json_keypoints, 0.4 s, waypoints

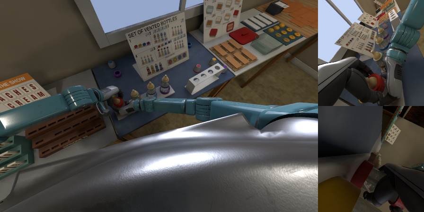R 437 155 62, 79 55 -27, -57 82 0, 14, tips 15 29 122, 21 63 123, 5 54 124. L 406 132 132, 0 1 -100, -81 58 1, 47, tips 16 -12 125, 21 -75 126, 4 -74 125. Base. Camera 95 -15 646, 41 -10 -91, -25 -97 0
{"right": {"points": [342.4, 88.8, 94.6, 446.9, 140.7, 61.7, 427.2, 169.0, 61.6], "thumb": [14.7, 28.9, 122.3], "index": [20.9, 62.9, 123.1], "middle": [4.8, 53.8, 124.0]}, "left": {"points": [406.5, 130.2, 252.4, 379.0, 151.1, 132.7, 433.5, 112.0, 132.1], "thumb": [15.8, -12.2, 124.5], "index": [20.6, -74.6, 125.7], "middle": [3.6, -73.9, 125.2]}, "base": [0.0, 0.0, 0.000]}

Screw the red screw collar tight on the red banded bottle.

{"right": {"points": [343.1, 88.7, 95.3, 443.4, 146.0, 61.4, 432.1, 162.4, 61.5], "thumb": [17.5, 50.1, 116.2], "index": [20.0, 51.8, 120.0], "middle": [4.8, 49.8, 122.9]}, "left": {"points": [406.5, 131.6, 251.8, 397.5, 156.9, 131.9, 413.3, 106.8, 131.7], "thumb": [16.3, -29.9, 122.5], "index": [20.3, -61.7, 123.4], "middle": [4.1, -66.3, 123.4]}, "base": [-0.1, 0.4, -0.001]}
